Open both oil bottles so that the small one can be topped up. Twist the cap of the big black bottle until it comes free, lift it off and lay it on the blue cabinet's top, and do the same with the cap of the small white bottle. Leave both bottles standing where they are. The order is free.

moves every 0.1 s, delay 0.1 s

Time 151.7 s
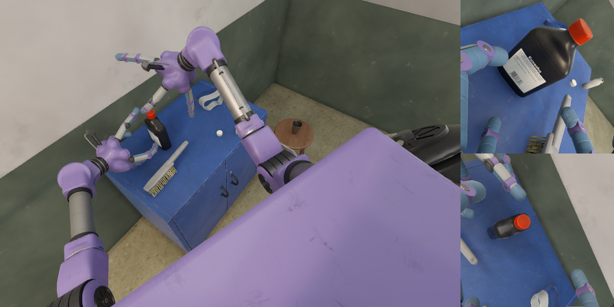C555 R433632407431571517524500597162t500407679i646500657m500589679r354500657 L408679389540537584516407534196t500631668i564500680m500399682r433500680

Rt500507500m500489500 Lt500499500i511500499m500491496
Rt500508500m500489500 Lt500498501r495500499
Rt500508500m500489500 Lt500497501
Rt500508500m500488500 Lt500497501
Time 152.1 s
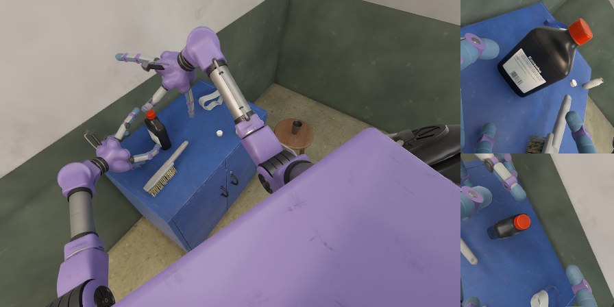C555 R433632407431571517524500597138t500417679i646500657m500574679r354500657 L408679389540537584516407534196t500630669i576500679m500388678r423500679

Rt500508500m500488500
Rt500508500m500488500 Lt500498501
Rt500508500m500488500
Rt500510500m500488500
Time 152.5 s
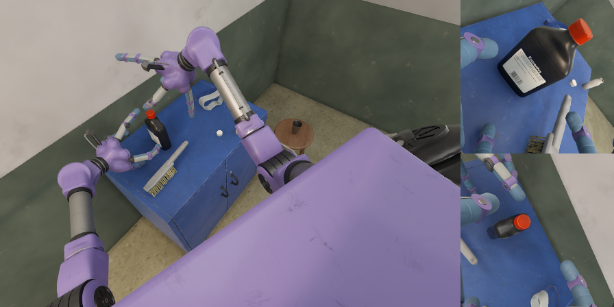C555 R433632407431571517524500597113t500427679i646500657m500560679r354500657 L408679389540537584516407534196t500627670i577500679m500388678r423500679

Rt500511500m500487500
Rt500512500m500487500
Rt500512500m500487500
Rt500513500m500488500
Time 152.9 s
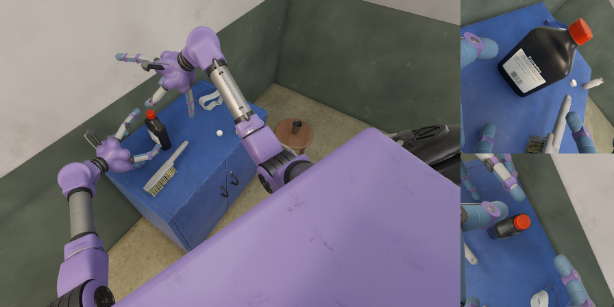C555 R433632407431571517524500597084t500441679i646500657m500545679r354500657 L408679389540537584516407534196t500627670i577500679m500388678r423500679

Rt500513500m500494500
Rt500513500m500496500
Rt500513500
Rt500505498i499500502m500490497r502500502
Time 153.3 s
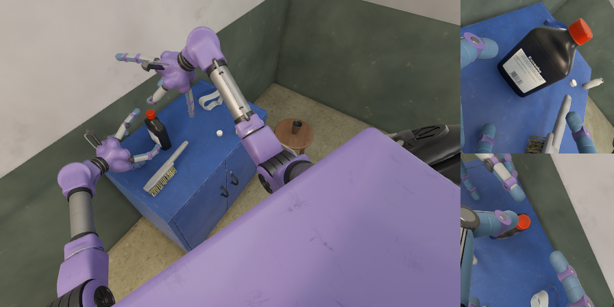C555 R433632407431571517524500597060t500458679i646500657m500538679r354500657 L408679389540537584516407534196t500627670i577500679m500388678r423500679

Rt500503499i500500501m500499499r500500501
Rt500502500m500501500 L501500503
Rt500503501 L503500508
Ri501500499 L506500513
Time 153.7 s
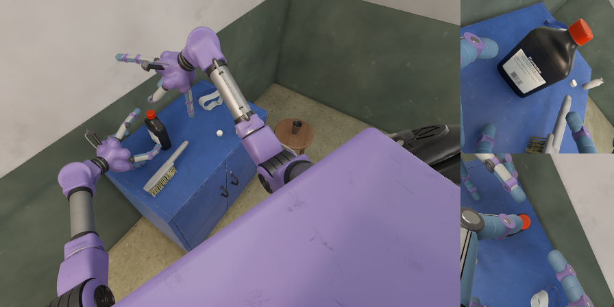C555 R433632407431571517524500597055t500462679i645500658m500536679r355500659 L408679391540537584516407533196t500627670i577500679m500388678r423500679

Rr499500499 L507500515
L508500516
Rr498500498 L507500515
L505500510
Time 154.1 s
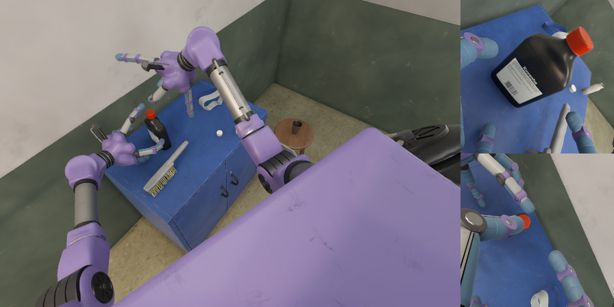C555 R433632407431571517524500597054t500463679i646500658m500537679r356500659 L412679397540537584516407533196t500627670i577500679m500388678r423500679

hold
L500500501
hold
hold
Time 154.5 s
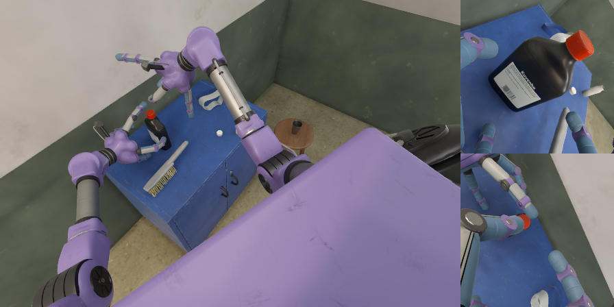C555 R433632407431571517524500597054t500463679i646500658m500537679r356500659 L412679398540537584516407534196t500627670i577500679m500388678r423500679

L503500506
L506500512
L508499516
L507500516
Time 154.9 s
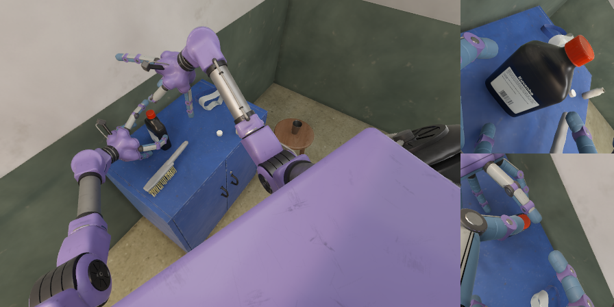C555 R433632407431571517524500597054t500463679i646500658m500537679r356500659 L414679402540537584516407533196t500627670i577500679m500388678r423500679

L506500515
L505500512
L505500508
L503500507
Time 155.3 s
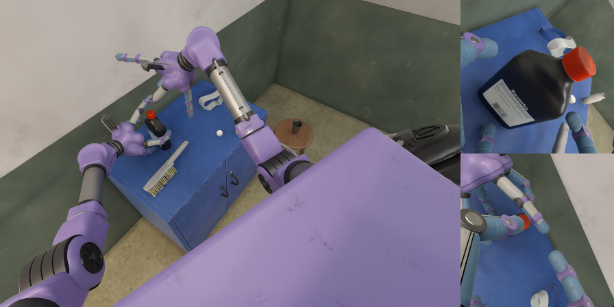C555 R433632407431571517524500597054t500463679i646500658m500537679r356500659 L417679408540537584516407533196t500627670i577500679m500388678r423500679

L502500505
L501500503
hold
hold
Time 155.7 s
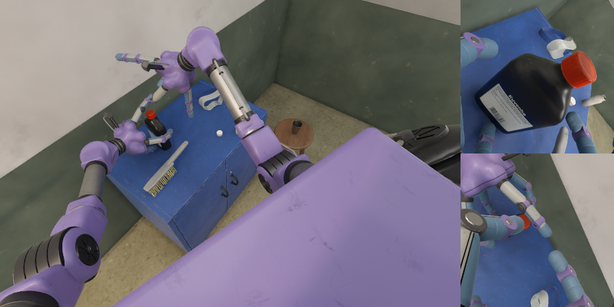C555 R433632407431571517524500597054t500463679i646500658m500537679r356500659 L417679409540537584516407534196t500627670i577500679m500388678r423500679

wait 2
Li485500500r514500500
Li494500503r506500503
Li492500503r507500503
Li491500502r508500502
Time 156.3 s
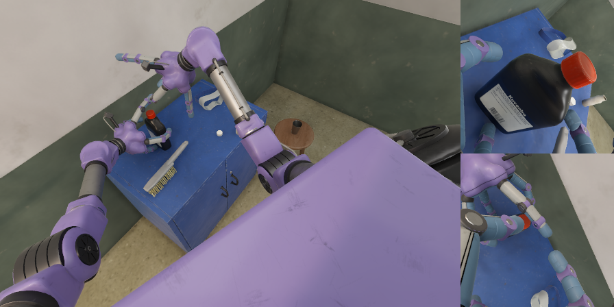C555 R433632407431571517524500597054t500463679i646500658m500537679r356500659 L417679409540537584516407534196t500627670i569500681m500388678r430500680

Li487500500r512500501
Li486500500r513500500
Lt500501500i487500500r512500500
Li487500499r513500499
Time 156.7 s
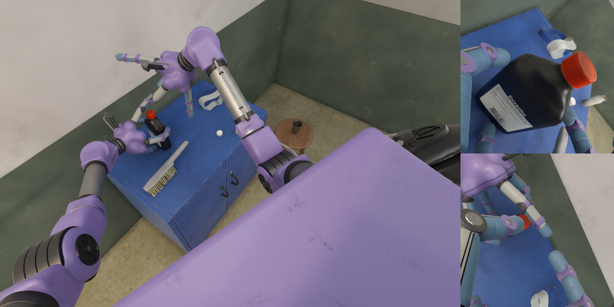C555 R433632407431571517524500597054t500463679i646500658m500537679r356500659 L417679409540537584516407534196t500627670i558500682m500388678r439500682

Lt500501499i486500498r513500499
Lt500501499
hold
hold
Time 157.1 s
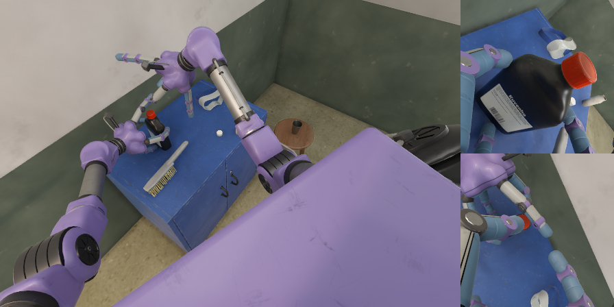C555 R433632407431571517524500597054t500463679i646500658m500537679r356500659 L417679409540537584516407534196t500628670i557500683m500388678r441500683

Lt500501500i488499498
R500502500500499502500
R500507499501499505500 L500500500
R500513499502500508500
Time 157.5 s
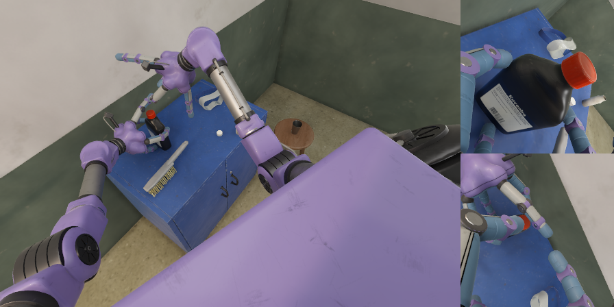C555 R433633407430569516523500597054t500463679i646500658m500537679r356500659 L417679409540537584516407534196t500630669i557500683m500388678r441500683

R499519500503500511500
R497524501503500514500
R496528501503500516500
R494530501504501515500
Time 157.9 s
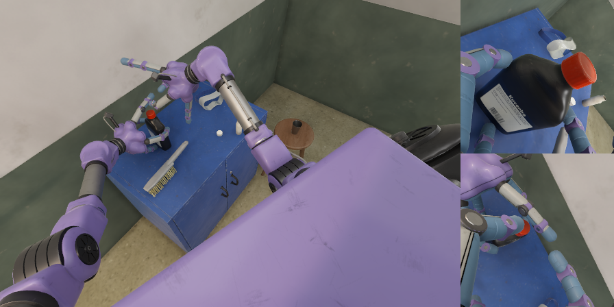C555 R432641407419556519522500597054t500463679i646500658m500537679r356500659 L417679409540537584516407534196t500630669i557500683m500388678r441500683

R492532501504502514500
R489532501503503511500
R488531502502505508500
R486526501501506504500
